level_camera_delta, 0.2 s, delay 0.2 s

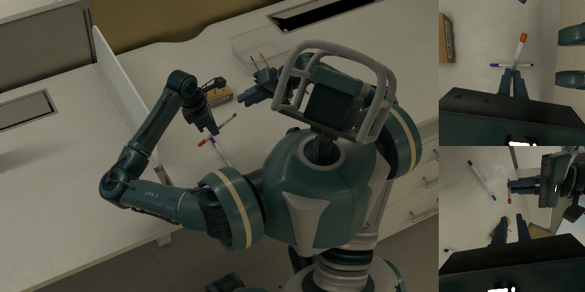R 75 1285 1280, -75 66 9, -66 -72 -20, 20. L -10 1356 1237, 38 92 10, 27 0 -96, 8. Base. Camera 1466, 0 76 66, 100 0 0

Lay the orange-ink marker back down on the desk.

R546492591501500499500 L538517517510542523492 B500500500
